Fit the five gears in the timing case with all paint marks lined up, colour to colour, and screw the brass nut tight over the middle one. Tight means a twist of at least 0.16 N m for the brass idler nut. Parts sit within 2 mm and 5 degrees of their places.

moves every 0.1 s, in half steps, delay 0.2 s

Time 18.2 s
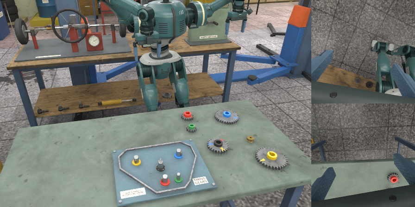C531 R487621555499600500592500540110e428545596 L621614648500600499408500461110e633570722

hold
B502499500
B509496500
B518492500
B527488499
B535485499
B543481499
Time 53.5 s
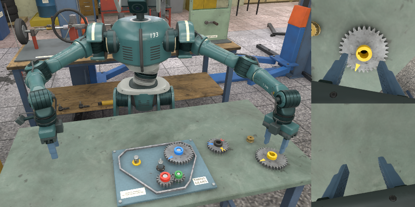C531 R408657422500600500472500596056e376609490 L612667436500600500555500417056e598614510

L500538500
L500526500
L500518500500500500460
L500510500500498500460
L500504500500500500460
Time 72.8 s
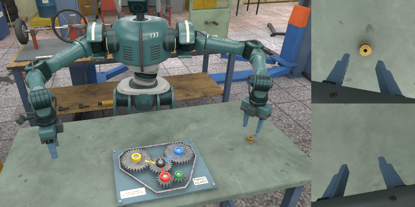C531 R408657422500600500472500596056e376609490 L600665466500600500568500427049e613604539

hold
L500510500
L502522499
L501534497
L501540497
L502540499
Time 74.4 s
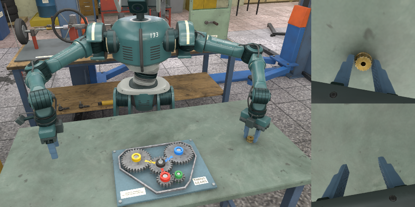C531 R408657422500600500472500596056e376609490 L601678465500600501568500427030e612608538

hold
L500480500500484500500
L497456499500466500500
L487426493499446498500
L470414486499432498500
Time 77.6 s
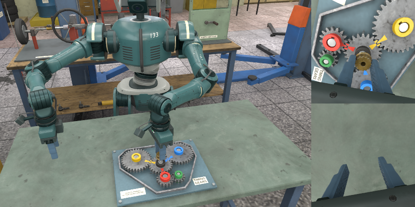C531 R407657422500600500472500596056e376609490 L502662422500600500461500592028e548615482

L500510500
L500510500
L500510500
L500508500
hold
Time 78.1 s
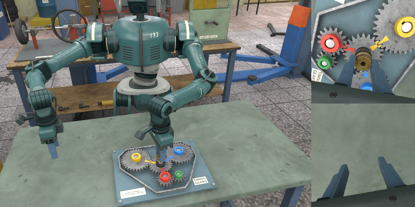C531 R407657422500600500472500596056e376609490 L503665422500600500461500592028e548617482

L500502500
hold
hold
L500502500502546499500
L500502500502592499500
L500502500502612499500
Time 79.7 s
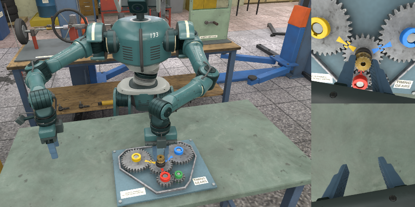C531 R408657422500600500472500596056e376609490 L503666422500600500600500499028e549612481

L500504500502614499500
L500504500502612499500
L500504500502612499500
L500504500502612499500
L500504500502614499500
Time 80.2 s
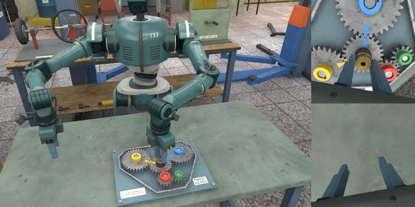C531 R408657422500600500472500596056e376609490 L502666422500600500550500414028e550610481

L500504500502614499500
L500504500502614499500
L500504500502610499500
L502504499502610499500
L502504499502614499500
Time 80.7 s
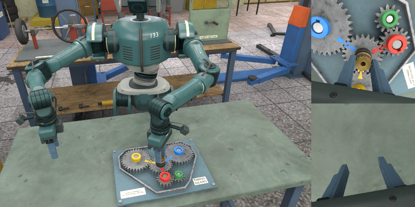C531 R408657422500600500472500596056e376609490 L502666422499600499451499413028e550608481

L502504499502614499500
L500504500501612497500
L500504500501606497500
L500504500501566497500
hold
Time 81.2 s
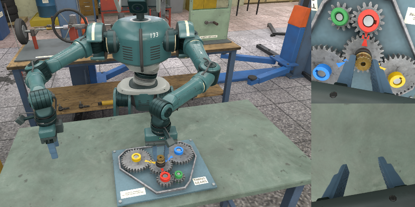C531 R408657422500600500472500596056e376609490 L502666422499600499400499498028e551607480

hold
hold
L500500500500500500500
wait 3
L500502500501450497510
L502502499501400497500
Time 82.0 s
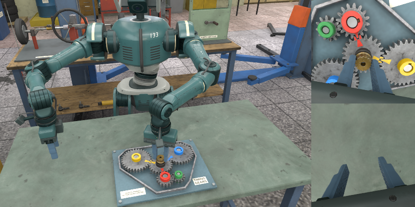C531 R407657422500600500472500596056e376609490 L502666422499600500404499527028e551607480

L502502499500380500500
L500500500498378501500
L500500500497378499500
L500500500499380498500
R500500500 L500500500498380501500
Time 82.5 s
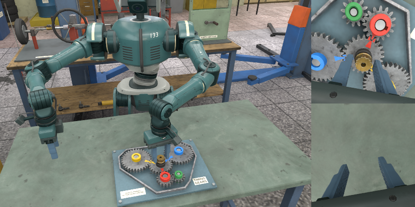C531 R408657422500600500472500596056e376609490 L503666422500600500414500449038e550607480

L500498500498380501500
L502498499498378501500
L500500500500378500500
L500500500500378500500
L500500500498378501500
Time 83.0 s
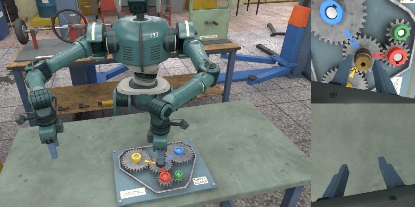C531 R408657422500600500472500596056e376609490 L503666422500600500508500400038e550608480

L500500500497378499500
L500500500499378498500
L500500500500378500500
L500500500498378501500
L500500500498380501500
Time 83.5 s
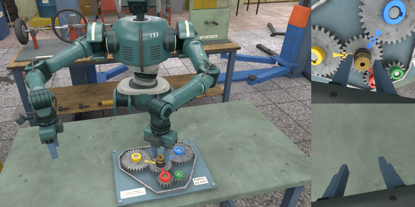C531 R408657422500600500472500596056e376609490 L503666422500600500593500464038e550609481

L500500500500378500500
L500500500500378500500
L498500501499378498500e495514503
L500500500497378499500
L500502500498380501500
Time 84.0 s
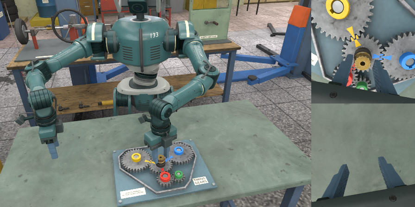C531 R408657422500600500472500596056e376609490 L503666422500600500573500568038e549611481

L500500500498378501500
L500500500500388500500
L498500501500428500500
hold
L500500500500496500500
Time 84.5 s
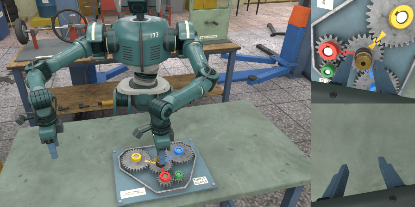C531 R408657422500600500472500596056e376609490 L503666422500600500466500594038e549614482

hold
L500500500500500500462
hold
hold
hold
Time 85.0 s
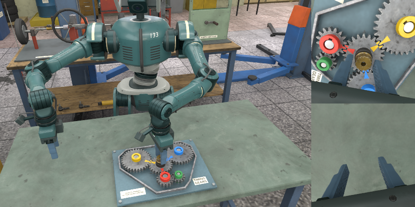C531 R408657422500600500472500596056e376609490 L503666422500600500461500592037e549614482

L500500500500510500500
L500500500500550500500
L500500500502594499500
L500500500502616499500
L500500500502622499500
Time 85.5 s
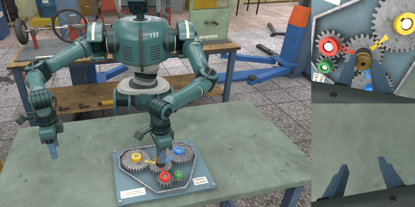C531 R408657422500600500472500596056e376609490 L503666422500600500476500597028e549614481

L500500500502622499500
L501500502502620499500
L501500502502622499500
L501500502504624498500
L503500501504620498500
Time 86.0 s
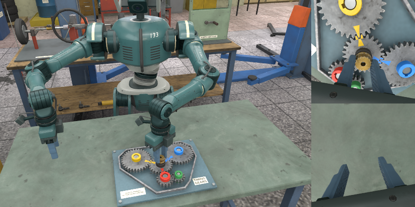C531 R408657422500600500472500596056e376609490 L503666422500600499575501567028e550612481

L503500501501622497500
L503500501501622497500
L503500501501622497500
L503500501501622497500
L503500501501620497500
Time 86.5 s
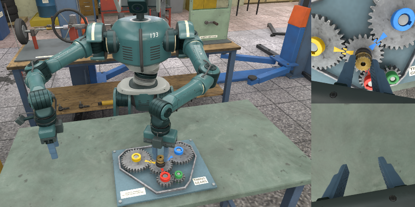C531 R407657422500600500472500596056e376609490 L502666422499600500592501461028e550609481

L503500501501622497500
L503500501501620497500
L503500501502620499500
L503500501502620499500
L503500501502622499500
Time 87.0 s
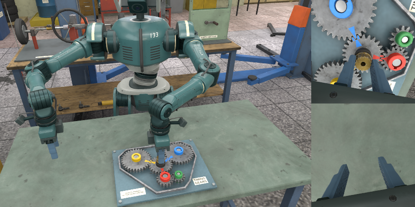C531 R407657422500600500472500596056e376609490 L502666422500600500505500400028e550608480

L503500501502622499500
L503500501502624499500
L504500500502624499500
L503500501501622497500
L503500501501612497500
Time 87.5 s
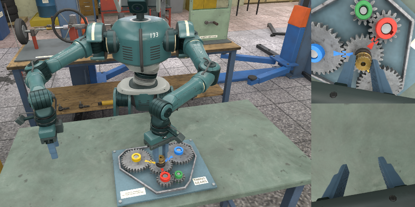C531 R407657422500600500472500596056e376609490 L502666422499600500412499452028e551607480

L503500501501570497500
L502500499501526497500
hold
hold
L503500501499450498510
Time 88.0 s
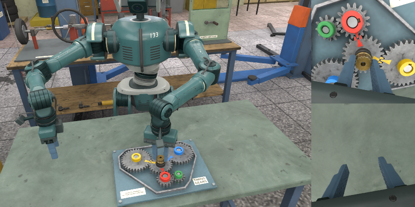C531 R408657422500600500472500596056e376609490 L502666422499600500404499527028e550606480

L503500501499400498500
L502500499499380498500
L499500498500378500500
L498500501500378500500e499512503
L500500500500376500500
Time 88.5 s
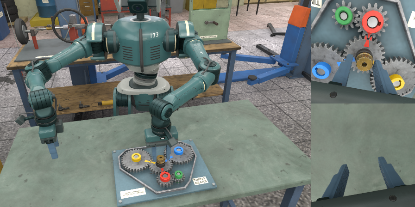C531 R408657422500600500472500596056e376609490 L503666422500600500405500470038e551606480

L500500500497380499500
L500500500497380499500
L500500500498378501500
L500500500498378501500
L500500500500378500500
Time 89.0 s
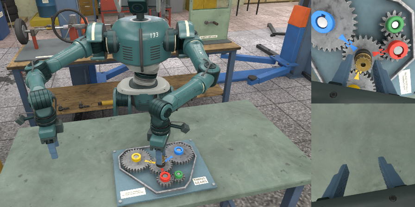C531 R408657422500600500472500596056e376609490 L503666422500600500485500401038e550608481

L500500500500380500500
L500500500498378501500
L500500500497380499500
L500500500500378500500
L498500501500378500500
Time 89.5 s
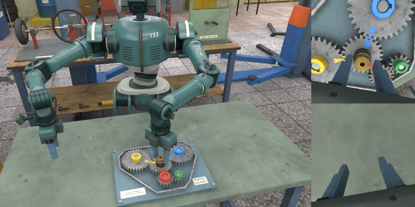C531 R407657422500600500472500596056e376609490 L503666422500600500583500444038e550609481

L500500500498378501500
L500500500497378499500
L500500500500378500500
L498500501500380500500
L500500500500378500500
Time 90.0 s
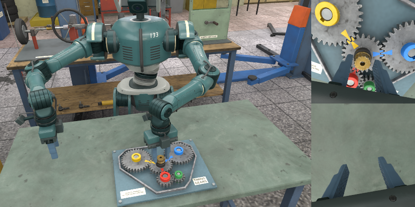C531 R408657422500600500472500596056e376609490 L503666422500600500586500550038e550611481

L500500500498378501500
L500500500498380501500
L500500500499386498500
L500500500500428500500
L498500501500472500500
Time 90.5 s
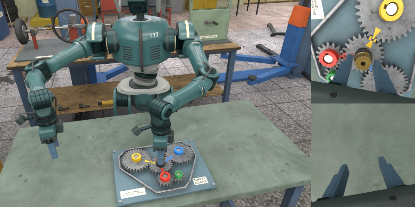C531 R408657422500600500472500596056e376609490 L503666422500600500483500598038e549613481

L500500500
hold
L500500500500502500462
hold
L500500500500500500500
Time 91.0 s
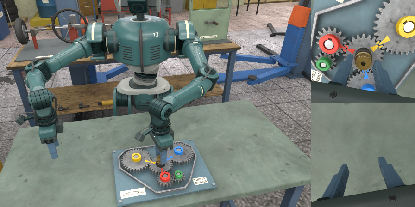C531 R408657422500600500472500596056e376609490 L503666422500600500461500592038e549613481

hold
L500500500500508500500
L500500500500550500500
L500500500500594500500
L500500500502616499500
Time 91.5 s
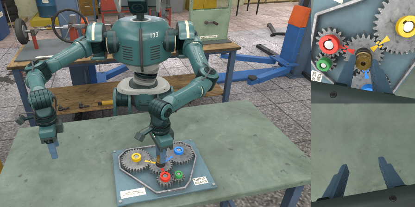C531 R408657422500600500472500596056e376609490 L503666422500600500464500593028e549613481

L500500500502622499500
L500500500502622499500
L500502500502620499500
L501502502502622499500
L501502502504624498500
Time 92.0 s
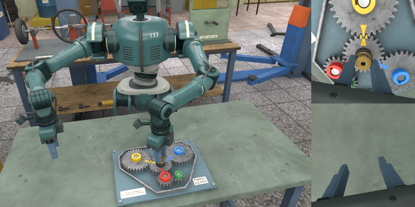C531 R408657422500600500472500596056e376609490 L503666422500600499559500581028e550611481

L501502502504624498500
L501502502501622497500
L501502502501620497500
L503502501501620497500
L503502501501622497500
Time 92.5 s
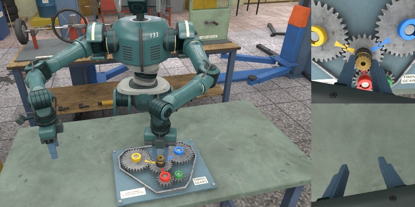C531 R407657422500600500472500596056e376609490 L502666422499600499596501472028e550609481

L503502501501622497500
L503502501501622497500
L503502501501622497500
L503502501501622497500
L503502501501622497500
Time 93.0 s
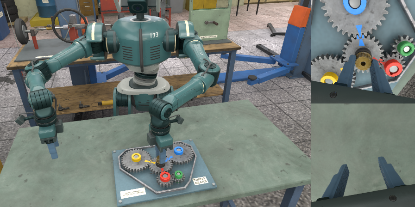C531 R407657422500600500472500596056e376609490 L502666422499600500528500404028e550608480

L503502501502622499500
L503502501502620499500
L502502499501622497500
L502502499501620497500
L502502499502622499500
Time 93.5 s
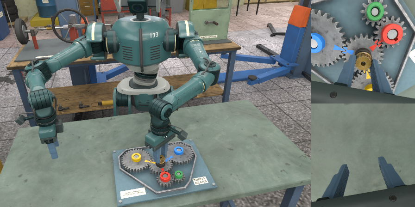C531 R407657422500600500472500596056e376609490 L502666422499600500425499434028e551607480

L502502499501614497500
L502502499501572497500
hold
hold
hold
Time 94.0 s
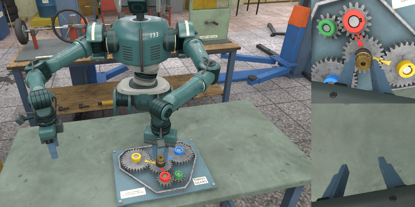C531 R408657422500600500472500596056e376609490 L502666422499600500404499526028e550606480

L502502499499450498510e497508499
L502502499499400498500
L502502499499380498500
L498498501500380500500
L498498501498378501500
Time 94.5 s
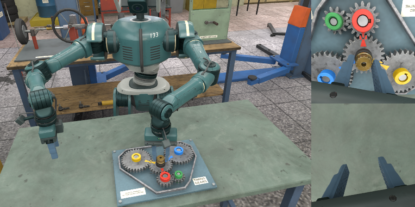C531 R408657422500600500472500596056e376609490 L503666422500600500402500481038e550607480

L500500500497376499500
L500502500500378500500
L500500500500378500500
L500500500498378501500
L500500500498380501500
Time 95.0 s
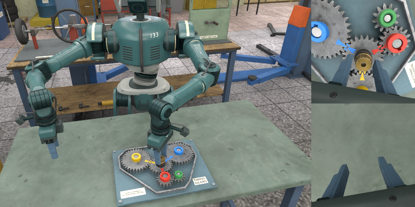C531 R408657422500600500472500596056e376609490 L503666422500600500475500403038e550608480

L500500500498380501500
L499500498499378498500
L500500500499378498500
L500500500500380500500
L500500500498378501500
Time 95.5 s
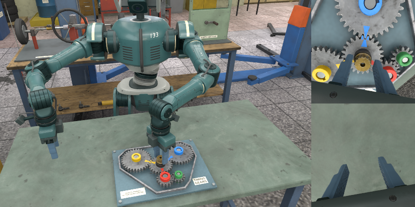C531 R408657422500600500472500596056e376609490 L503666422500600500576500435038e550609481

L500500500498378501500
L500500500498378501500
L500500500500378500500e497514504
L500500500500378500500
L500500500499378498500
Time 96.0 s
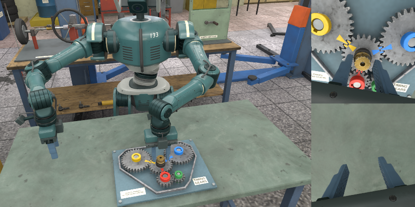C531 R408657422500600500472500596056e376609490 L503666422500600500592500540038e550611481

L500500500499380498500
L498500501498378501500
L500500500498378501500
L500500500500386500500
L500500500500426500500
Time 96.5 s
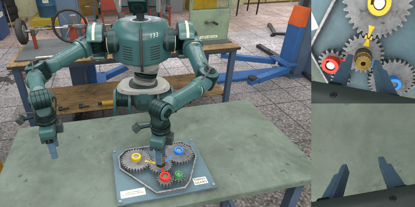C531 R408657422500600500472500596056e376609490 L503666422500600500516500599038e549613481

L498500501500472500500
L500500500
hold
L500500500500500500462
hold
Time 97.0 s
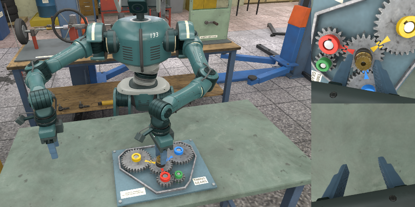C531 R408657422500600500472500596056e376609490 L503666422500600500461500592038e549614481

hold
hold
L500500500500508500500
L500500500500550500500
L500500500500596500500
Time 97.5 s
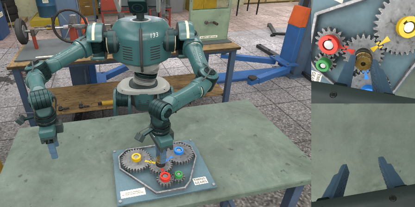C531 R408657422500600500472500596056e376609490 L503666422500600500463500593028e549614481

L500500500500618500500
L500500500502622499500
L500500500502622499500
L500500500502622499500
L501500502502622499500
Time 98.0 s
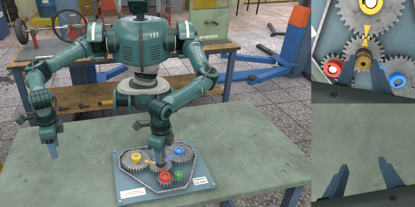C531 R408657422500600500472500596056e376609490 L503666422500600500549500587028e549612481

L501500502502620499500
L501500502504622498500
L501500502503624496500
L501500502501624497500
L501500502501622497500
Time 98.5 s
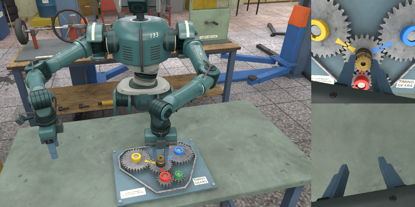C531 R408657422500600500472500596056e376609490 L502666422499600500600501494028e550610481

L501500502501622497500
L503500501501620497500
L503500501501622497500
L503500501501620497500
L503500501501620497500
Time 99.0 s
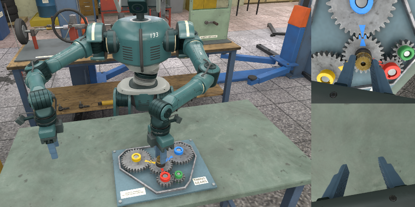C531 R407657422500600500472500596056e376609490 L502666422499600500537500407028e550609481

L503500501502622499500
L503500501502622499500
L503500501502622499500
L503500501502620499500
L502500499501622497500
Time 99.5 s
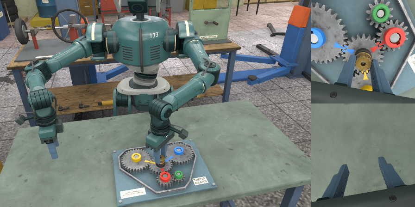C531 R407657422500600500472500596056e376609490 L502666422499600499426499433028e551607480

L502500499501622497500
L502500499501614497500
L502500499501574497500
hold
L500500500501504497500
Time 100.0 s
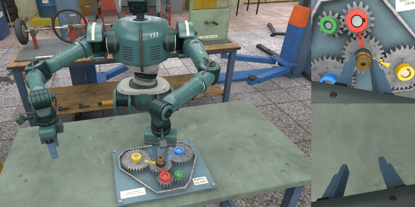C531 R408657422500600500472500596056e376609490 L502666422499600500402499522028e551606480

hold
L500500500499492498510
L500500500499452498500
L500500500499410498500
L500500500500388500500
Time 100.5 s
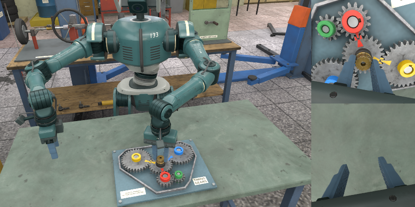C531 R408657422500600500472500596056e376609490 L503666422499600500402499520033e550606480

L500500500500386500500
L500500500500384500500
L500500500499384498500e500512504
L500500500497382499500
L500502500498384501500
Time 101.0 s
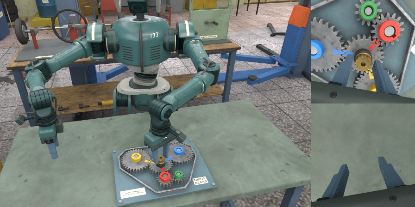C531 R408657422500600500472500596056e376609490 L503666422500600500432500427038e550607480

L500500500498384501500
L502500499500384500500
L500500500500384500500
L500500500498384501500
L500500500497384499500
